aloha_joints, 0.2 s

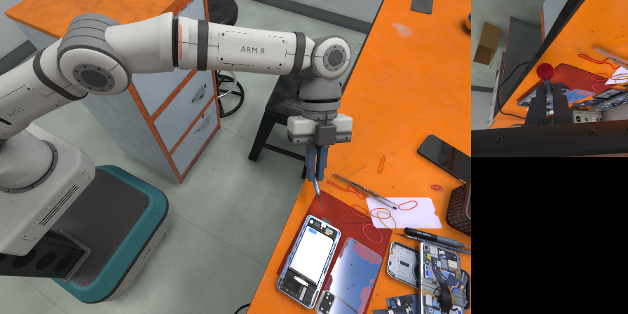R joints 57 60 41 -41 82 -83, 336 -695 56, -55 -35 -75, 54 -84 0, 8. Torso joints 275. Camera 78 -651 516, 41 23 -88, 48 -88 -1
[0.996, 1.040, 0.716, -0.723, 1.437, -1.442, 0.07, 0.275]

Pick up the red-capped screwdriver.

[0.999, 1.042, 0.707, -0.724, 1.443, -1.406, 0.00, 0.275]
